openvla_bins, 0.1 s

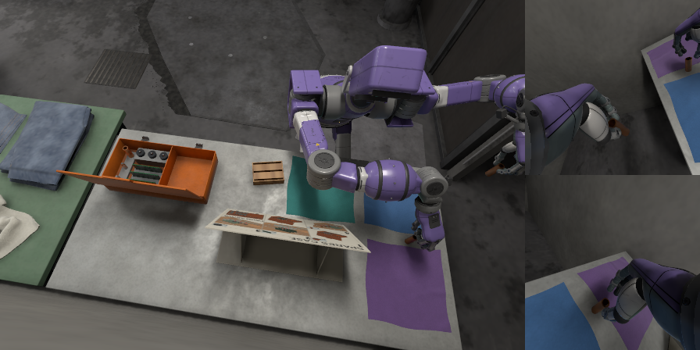R 505 193 887, -1 46 89, 30 85 -43, 32, tips 15 23 124, 23 70 126, 6 71 125, -10 40 66. L 770 -27 891, 0 46 89, -22 -87 45, 11, tips 15 -32 124, 23 -60 125, 6 -58 125, -11 -43 56. Base. Camera 955, 1 -46 -89

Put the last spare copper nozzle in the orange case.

128 129 130 128 128 128 86 128 128 128 128 128 128 128 128 128 128 128 128 128 128 128 128 128 128 1 126 128 128 128 128 128 128 128 128 128 128 128 128 128 128
